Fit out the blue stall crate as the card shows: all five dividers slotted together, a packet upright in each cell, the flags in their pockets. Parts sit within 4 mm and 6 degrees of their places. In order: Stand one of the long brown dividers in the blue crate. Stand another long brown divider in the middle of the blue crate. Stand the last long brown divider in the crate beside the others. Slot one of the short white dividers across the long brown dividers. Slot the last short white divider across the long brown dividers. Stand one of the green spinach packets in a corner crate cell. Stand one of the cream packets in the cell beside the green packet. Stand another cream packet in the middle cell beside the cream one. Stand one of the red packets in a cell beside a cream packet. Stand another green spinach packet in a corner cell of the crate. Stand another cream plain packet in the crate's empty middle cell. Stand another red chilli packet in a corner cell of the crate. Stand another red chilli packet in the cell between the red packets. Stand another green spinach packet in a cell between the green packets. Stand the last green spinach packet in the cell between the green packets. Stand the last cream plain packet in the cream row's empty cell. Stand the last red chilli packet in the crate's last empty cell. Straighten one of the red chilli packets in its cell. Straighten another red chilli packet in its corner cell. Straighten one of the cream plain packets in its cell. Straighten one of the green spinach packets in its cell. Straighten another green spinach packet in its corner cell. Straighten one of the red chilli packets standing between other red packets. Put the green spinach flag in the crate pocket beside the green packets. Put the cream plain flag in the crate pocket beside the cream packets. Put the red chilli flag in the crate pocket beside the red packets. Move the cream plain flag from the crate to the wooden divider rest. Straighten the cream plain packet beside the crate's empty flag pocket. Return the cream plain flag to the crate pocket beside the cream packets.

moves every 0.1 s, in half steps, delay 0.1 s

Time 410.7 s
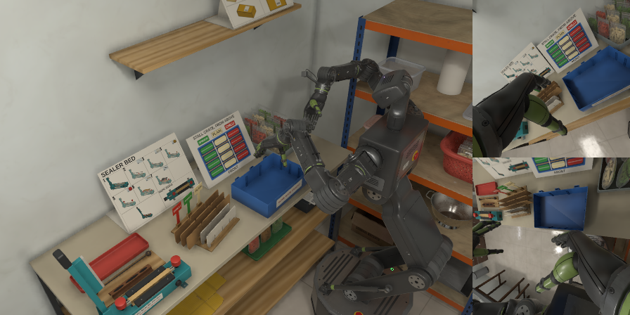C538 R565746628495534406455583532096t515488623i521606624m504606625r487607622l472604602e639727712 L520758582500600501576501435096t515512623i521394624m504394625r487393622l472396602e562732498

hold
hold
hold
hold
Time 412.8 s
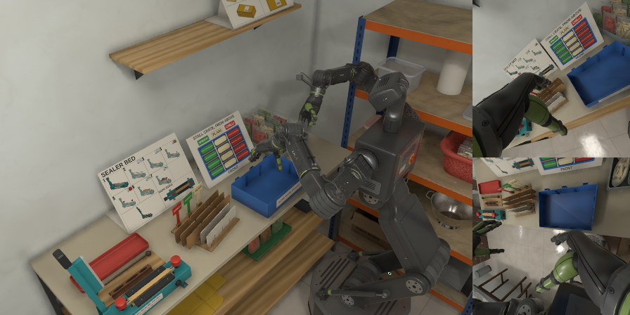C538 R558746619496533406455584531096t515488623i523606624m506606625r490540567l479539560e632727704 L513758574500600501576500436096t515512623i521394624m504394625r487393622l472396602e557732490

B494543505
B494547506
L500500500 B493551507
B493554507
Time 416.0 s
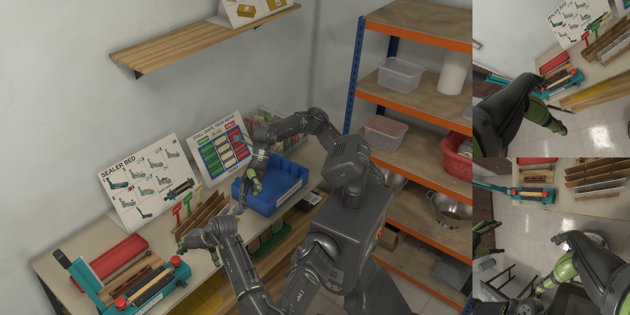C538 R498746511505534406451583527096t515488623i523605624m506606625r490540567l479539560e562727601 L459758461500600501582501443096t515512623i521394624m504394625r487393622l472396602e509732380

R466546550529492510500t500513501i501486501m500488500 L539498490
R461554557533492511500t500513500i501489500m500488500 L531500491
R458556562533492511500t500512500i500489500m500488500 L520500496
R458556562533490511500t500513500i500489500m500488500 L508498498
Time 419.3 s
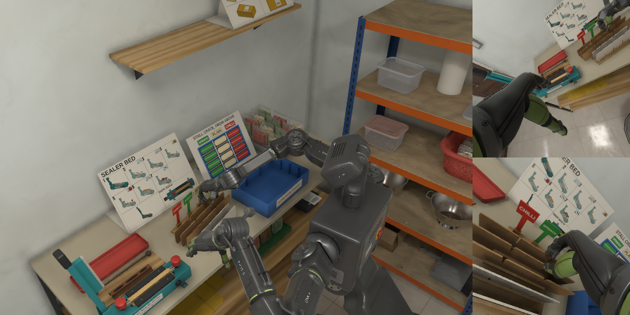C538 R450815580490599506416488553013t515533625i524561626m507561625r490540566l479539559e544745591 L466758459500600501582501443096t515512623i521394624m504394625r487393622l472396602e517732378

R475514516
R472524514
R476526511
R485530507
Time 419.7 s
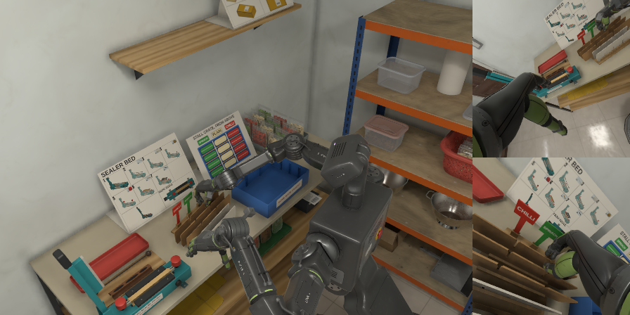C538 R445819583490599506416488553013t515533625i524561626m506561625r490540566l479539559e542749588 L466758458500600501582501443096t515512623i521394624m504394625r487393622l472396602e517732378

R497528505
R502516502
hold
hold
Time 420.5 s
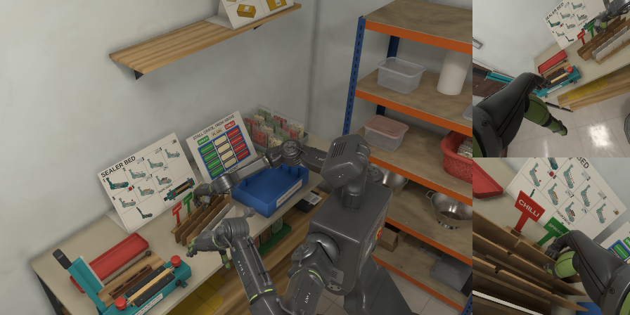C538 R443825584490599506416488553011t515534625i524560626m507560625r490540566l479539559e540754586 L466758458500600501582501443096t515512623i521394624m504394625r487393622l472396602e517732378

Rt500505500i500494499m500495500
Rt500505500m500495500
Rt500508497i499495498m499497498
Rt502524489i497488495m499491494r500501498l500501498
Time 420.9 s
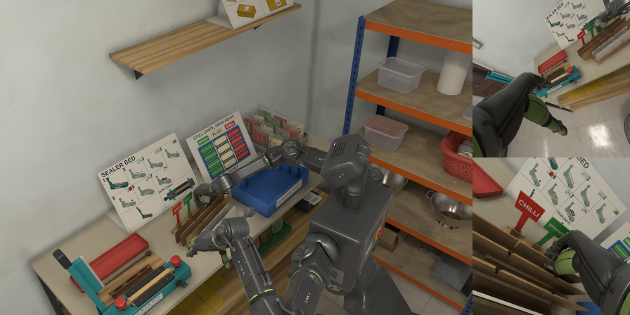C538 R443824584490599506416488553000t515538625i524553626m507554626r490540566l479539559e540754586 L466758458500600501582501443096t515512623i521394624m504394625r487393622l472396602e517732378

Rt505536480i495482492m498485490r500500497l501500497
Rt506538477i494480490m498483489r500500497l501500497
Rr500497495
hold
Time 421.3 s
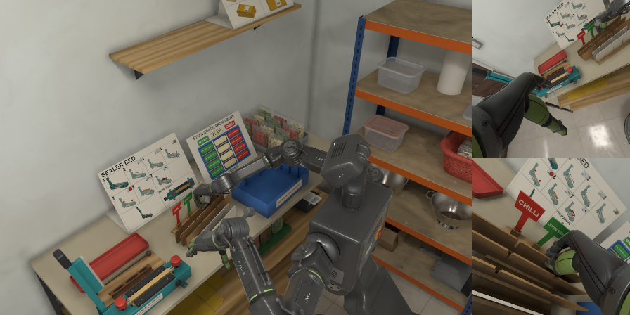C538 R443825584490599506416488553000t515541624i523553626m508553624r490540563l479539557e540754586 L466758459500600501582501443096t515512623i521394624m504394625r487393622l472396602e517732378

Rt505536479m497483490
hold
Rr500500499
hold
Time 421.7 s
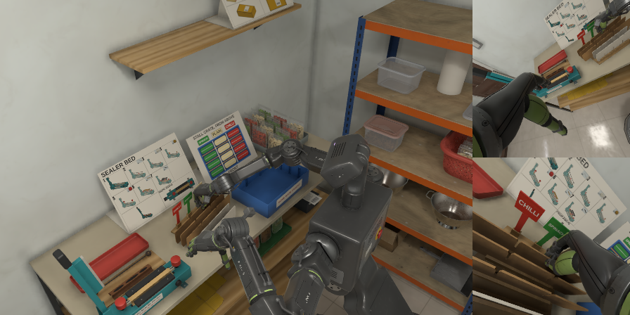C538 R443825584490599506416488553000t515541624i524553626m506553624r490537560l479539556e540754586 L466758458500600501582501443096t515512623i521394624m504394625r487393622l472396602e517732378

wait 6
R504498501
hold
hold
hold
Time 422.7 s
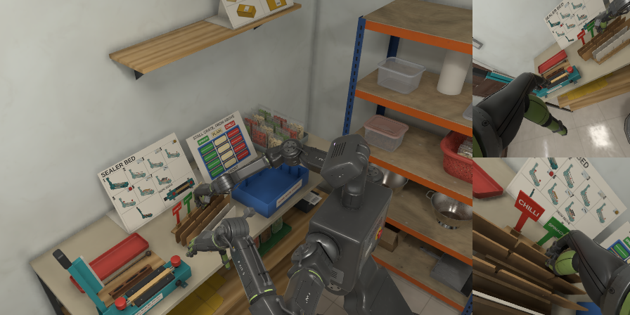C538 R443825584490599506416488553000t515541624i524553626m505553624r490538559l479539556e540754586 L466758458500600501582501443096t515512623i521394624m504394625r487393622l472396602e517732378

R504474499
R504448499
R507426505
R517418513
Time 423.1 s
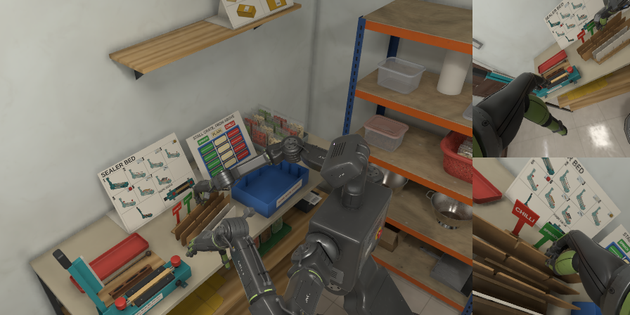C538 R443818584490599506416488553000t515541624i524553626m505553624r490538559l479539556e541751587 L466758459500600501582501443096t515512623i521394624m504394625r487393622l472396602e517732378

R540424533500502500500e536444533
R562444550500504498500
R575464564500504498500
R579478567500504500500
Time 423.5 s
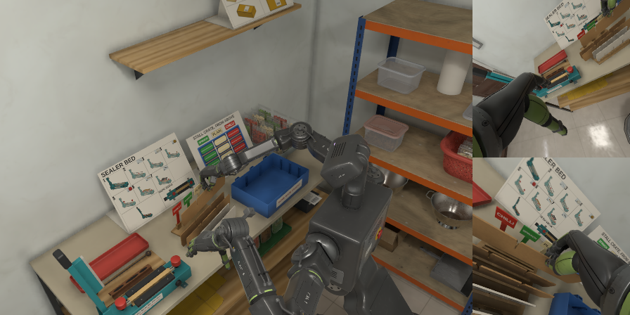C538 R453803592490599507417488554000t515541624i524552626m505553624r490538559l479539556e549739595 L466758458500600501582501443096t515512623i521394624m504394625r487393622l472396602e517731378

R582490569500504500500
R582496569500504500500
R581498567500506500500
R581498567500506498500
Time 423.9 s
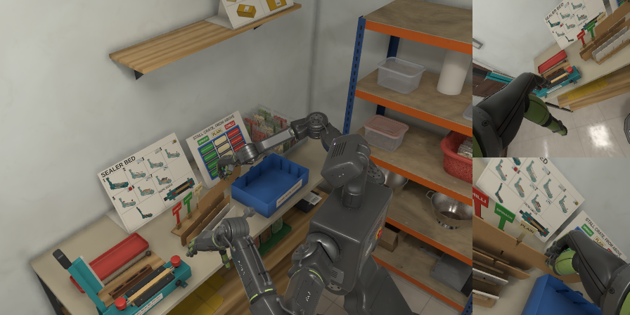C538 R470801607490599507419487557000t515541624i524552626m505553624r490538559l479539556e566736607 L466758459500600501582501443096t515512623i521394624m504394625r487393622l472396602e517732377

R582498569500504498500
R584498568500504500500
R584498568500504500500e580500522
R582498569500504500500
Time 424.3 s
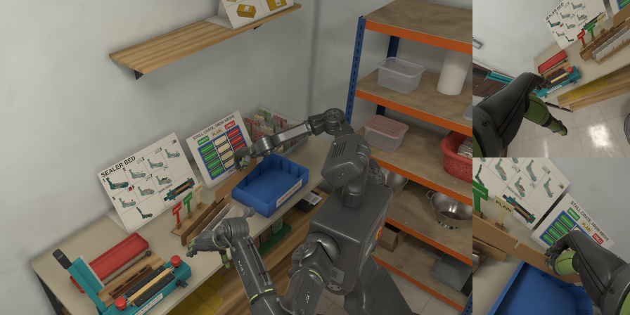C538 R488801622490599508421487560000t515541624i524552626m505553624r490538559l479539556e584737614 L466758459500600501582501443096t515512623i521394624m504394625r487393622l472396602e517732377

R581498567500506498500
R579498567500506498500
R574498562500504500500
R567498555500504500500
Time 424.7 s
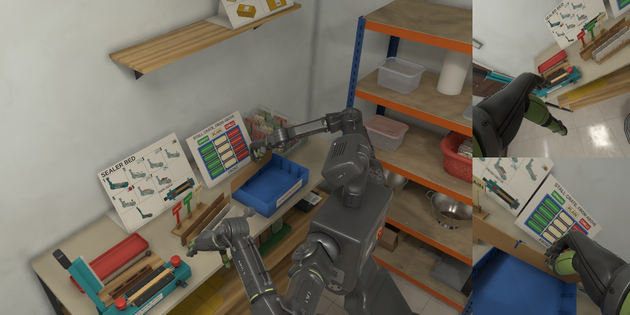C538 R506801637491599508423488563000t515541624i524552626m505553624r490538559l479539556e602738617 L466758459500600501582501443096t515512623i521394624m504394625r487393622l472396602e517732377

R555502546
R542504534500502500500
R524502517500502500500
hold
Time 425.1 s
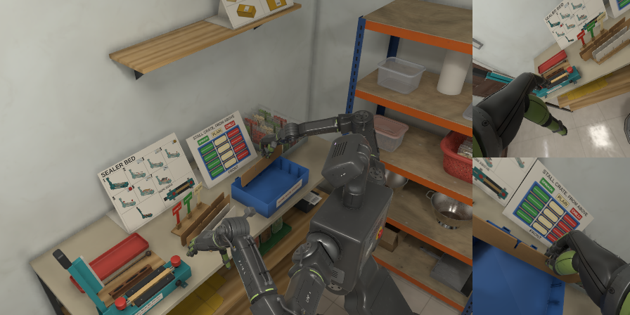C538 R517802646491599508425488565000t515541624i524552626m505553624r490538559l479539556e614741617 L466758459500600501582501443096t515512623i521394624m504394625r487393622l472396602e517732378

hold
hold
R500498500
hold
hold
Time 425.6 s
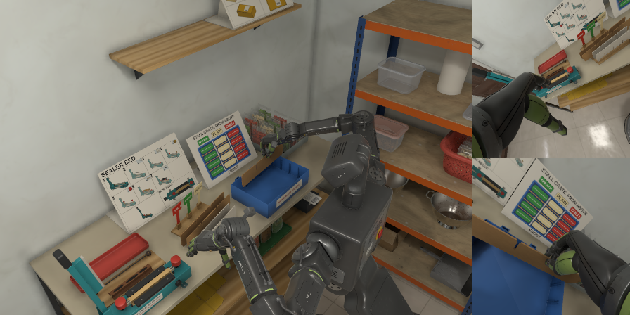C538 R517802646491599508425488565000t515541624i524552626m505553624r490538559l479539556e615742617 L466758459500600501582501443096t515512623i521394624m504394625r487393622l472396602e517732378

hold
hold
R500498498
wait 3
R496508499496502501500
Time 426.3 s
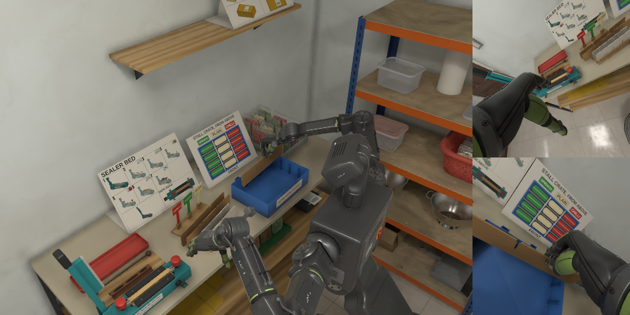C538 R517802646491599508425488565000t515541624i524552626m505553624r490538559l479539556e615742617 L466758459500600501582501443096t515512623i521394624m504394625r487393622l472396602e517732378

R492516500495504503500
R494520501
R498520500498502500500
R500520500
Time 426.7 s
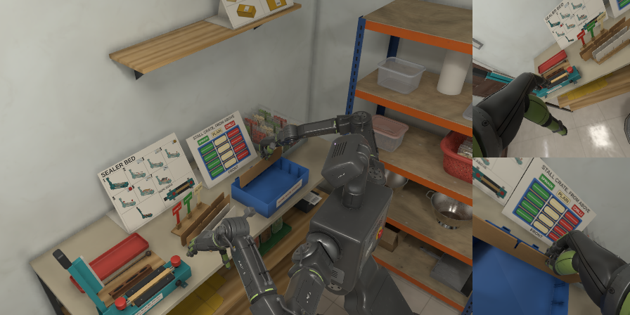C538 R515806646490599506426489566000t515541624i524552626m505553624r490538559l479539556e613743618 L466758459500600501582501443096t515512623i521394624m504394625r487393622l472396602e517732378

R500518500
R502510500
hold
hold
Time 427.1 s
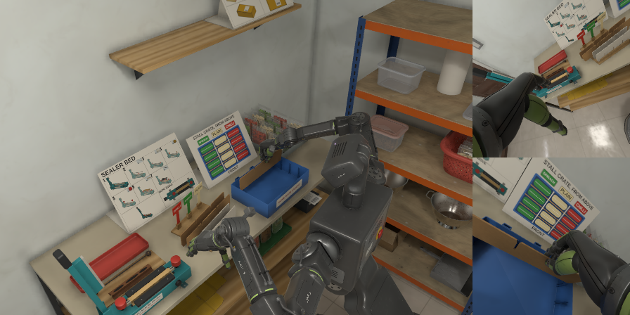C538 R515809646490599505426489567000t515541624i524552626m505553624r490538559l479539556e612744618 L466758459500600501582501443096t515512623i521394624m504394625r487393622l472396602e517732378

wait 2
R502500500500500502500
R502502500
R502508500
R502512500
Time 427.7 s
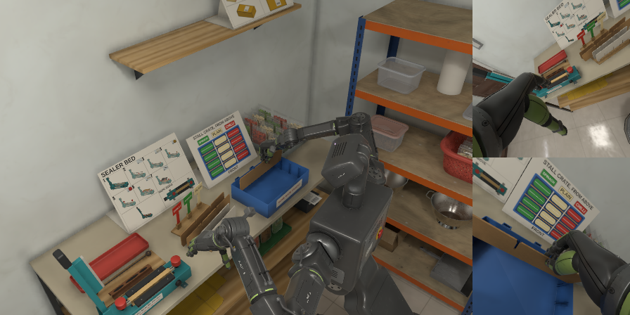C538 R515810646489599506426488567000t515541624i524552626m505553624r490538559l479539556e612744618 L466758459500600501582501443096t515512623i521394624m504394625r487393622l472396602e517732378

R502516500
R500518500
R500512500
hold
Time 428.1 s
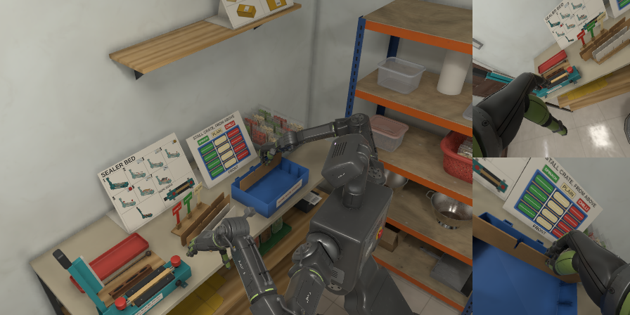C538 R515814646489599505427488567000t515541624i524552626m505553624r490538559l479539556e612745618 L466758459500600501582501443096t515512623i521394624m504394625r487393622l472396602e517732378

hold
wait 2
R502508498
R502522498
R502538500
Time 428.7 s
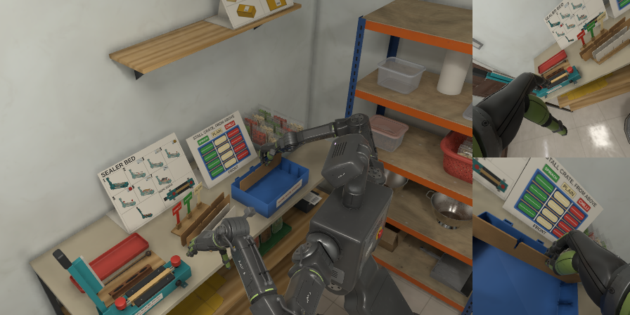C538 R515815646489599506427488567000t515541624i524552626m505553624r490538559l479539556e611746618 L466758459500600501582501443096t515512623i521394624m504394625r487393622l472396602e517732378

R502544500
R502540498
R500528500
R502514500
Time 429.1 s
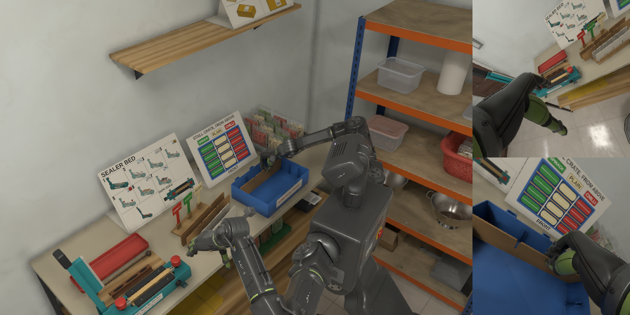C538 R515824645489599505426488567000t515541624i524552626m505553624r490538559l479539556e609749619 L466758459500600501582501443096t515512623i521394624m504394625r487393622l472396602e517732378

hold
hold
hold
hold
Rt503520492i497490496m500491496
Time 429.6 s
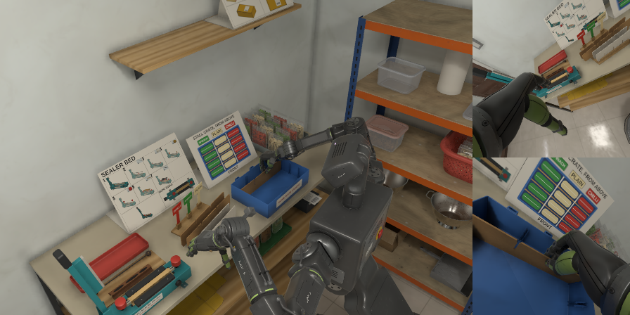C538 R515825645489599506427488567000t515541624i524553626m505553625r490538559l479539556e609750619 L466758459500600501582501443096t515512623i521394624m504394625r487393622l472396602e517732378

R500498500t500499500i500499500m500499500
Rt500498500i500502500m500502500
Rt500497500i500504500m499504500
Rt500495500i501511501m500507500r500500501l500500501
Rt501494500i500508499m500507500r500501503l500500502
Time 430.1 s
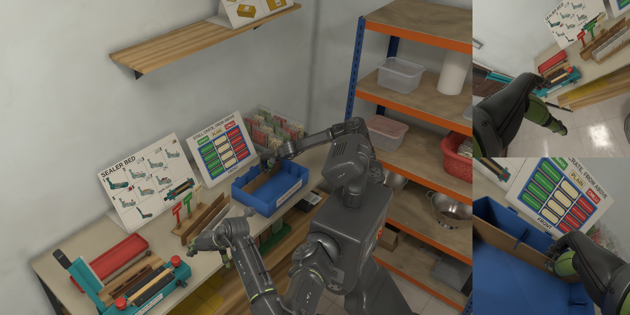C538 R515825646489599505427488567003t514538624i524556626m505557625r490538559l479539556e609750619 L466758459500600501582501443096t515512623i521394624m504394625r487393622l472396602e517732378

Ri500503499m501503500
Rt500498500i499499499r500502505l500500502
Rl500500502
hold
